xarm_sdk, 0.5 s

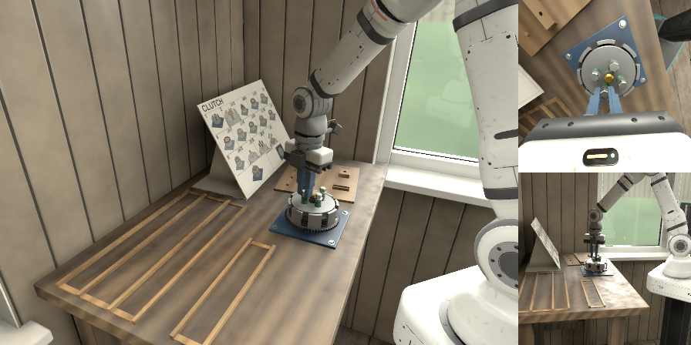R 178 -432 101, 0 -1 -100, -37 93 -1, 12. Base. Camera 540 220 507, -31 -84 -44, -94 34 1
arm.set_servo_cartesian([178.3, -431.7, 100.8, -179.6, -0.5, -158.1])
arm.set_gripper_position(96)
base.move(0.0, 0.0, 0.0)

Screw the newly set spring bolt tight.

arm.set_servo_cartesian([178.4, -430.7, 86.6, -179.7, 0.1, -219.9])
arm.set_gripper_position(0)
base.move(-0.1, 0.0, 0.0)
